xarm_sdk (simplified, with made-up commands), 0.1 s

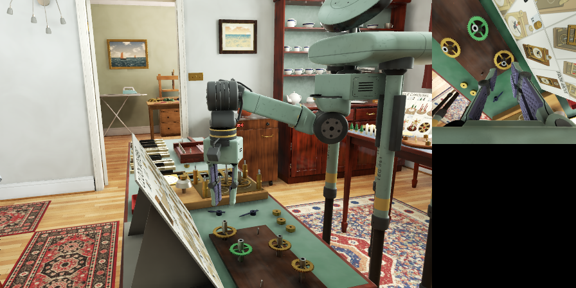R 671 243 123, -1 0 -100, 84 -55 0, 28. Base. Camera 865 943 415, -24 -95 -22, -97 25 -2
arm.set_servo_cartesian([670.6, 243.2, 122.6, -179.9, 0.4, 56.8])
arm.set_gripper_position(197)
base.move(0.0, 0.0, 0.0)

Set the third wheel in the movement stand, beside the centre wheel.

arm.set_servo_cartesian([672.8, 245.3, 106.6, -180.0, -0.1, 56.6])
base.move(0.1, -0.1, 0.0)
